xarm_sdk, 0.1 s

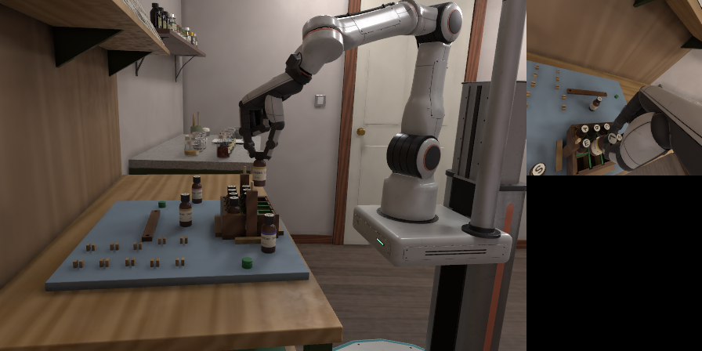R 511 89 232, 2 -1 -100, 80 -60 2, 7, tips 21 45 177, 22 84 178, 9 64 89, -14 61 80, -31 59 72. Base. Camera 626 1004 365, -13 -97 -21, -99 13 2
arm.set_servo_cartesian([511.5, 89.1, 231.8, 178.7, -0.5, 53.1])
arm.set_gripper_position(47)
arm.move_thumb(21.0, 45.3, 176.8)
arm.move_index(22.2, 84.4, 178.4)
arm.move_middle(9.3, 63.7, 89.3)
arm.move_ring(-14.2, 60.6, 79.9)
arm.move_little(-31.0, 58.8, 72.3)
base.move(0.0, 0.0, 0.0)

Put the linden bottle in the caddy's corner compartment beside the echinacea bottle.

arm.set_servo_cartesian([495.7, 97.2, 190.4, 179.8, 0.1, 52.9])
arm.set_gripper_position(0)
arm.move_thumb(23.3, 63.2, 171.2)
arm.move_index(25.1, 66.4, 172.4)
arm.move_middle(9.3, 63.7, 89.1)
arm.move_ring(-14.4, 61.0, 79.6)
arm.move_little(-30.4, 58.8, 72.3)
base.move(-0.1, 0.1, 0.0)
